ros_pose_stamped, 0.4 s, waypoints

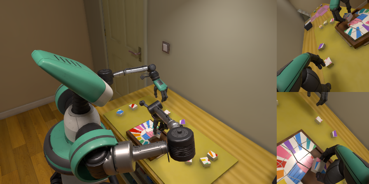R 429 31 101, -22 -7 -97, 92 33 -23, 33, tips 15 23 124, 24 71 125, 6 71 125, -10 41 60, -22 41 54. L 600 301 112, 1 0 -100, -27 96 -1, 50, tips 15 -15 124, 23 -80 125, 7 -79 125, -10 -40 66, -21 -39 60. Base. Camera -35 -703 947, 35 76 -55, 90 -43 -2
right_pose: {position: {x: 0.4294, y: 0.0311, z: 0.1013}, orientation: {x: -0.571, y: -0.812, z: 0.094, w: 0.070}}
right_gripper: {position: 0.0330}
right_thumb: {thumb_x: 0.0148, thumb_y: 0.0232, thumb_z: 0.1242}
right_index: {index_x: 0.0236, index_y: 0.0713, index_z: 0.1253}
right_middle: {middle_x: 0.0062, middle_y: 0.0713, middle_z: 0.1250}
right_ring: {ring_x: -0.0098, ring_y: 0.0415, ring_z: 0.0600}
right_little: {little_x: -0.0217, little_y: 0.0406, little_z: 0.0542}
left_pose: {position: {x: 0.5999, y: 0.3012, z: 0.1116}, orientation: {x: -0.136, y: 0.991, z: -0.003, w: 0.002}}
left_gripper: {position: 0.0496}
left_thumb: {thumb_x: 0.0150, thumb_y: -0.0148, thumb_z: 0.1241}
left_index: {index_x: 0.0235, index_y: -0.0797, index_z: 0.1250}
left_middle: {middle_x: 0.0066, middle_y: -0.0790, middle_z: 0.1252}
left_ring: {ring_x: -0.0096, ring_y: -0.0401, ring_z: 0.0662}
left_little: {little_x: -0.0213, little_y: -0.0387, little_z: 0.0599}
base: {forward: 0.0000, left: 0.0000, turn_left: 0.000}

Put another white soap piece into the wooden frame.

right_pose: {position: {x: 0.3961, y: 0.0156, z: 0.0980}, orientation: {x: -0.673, y: -0.724, z: 0.110, w: 0.107}}
right_gripper: {position: 0.0184}
right_thumb: {thumb_x: 0.0150, thumb_y: 0.0283, thumb_z: 0.1235}
right_index: {index_x: 0.0234, index_y: 0.0687, index_z: 0.1249}
right_middle: {middle_x: 0.0061, middle_y: 0.0687, middle_z: 0.1243}
right_ring: {ring_x: -0.0099, ring_y: 0.0410, ring_z: 0.0600}
right_little: {little_x: -0.0213, little_y: 0.0404, little_z: 0.0550}
left_pose: {position: {x: 0.6000, y: 0.3014, z: 0.1116}, orientation: {x: -0.136, y: 0.991, z: -0.003, w: 0.003}}
left_gripper: {position: 0.0500}
left_thumb: {thumb_x: 0.0151, thumb_y: -0.0146, thumb_z: 0.1241}
left_index: {index_x: 0.0235, index_y: -0.0798, index_z: 0.1249}
left_middle: {middle_x: 0.0066, middle_y: -0.0796, middle_z: 0.1252}
left_ring: {ring_x: -0.0096, ring_y: -0.0401, ring_z: 0.0663}
left_little: {little_x: -0.0211, little_y: -0.0387, little_z: 0.0600}
base: {forward: 0.0000, left: 0.0001, turn_left: 0.000}
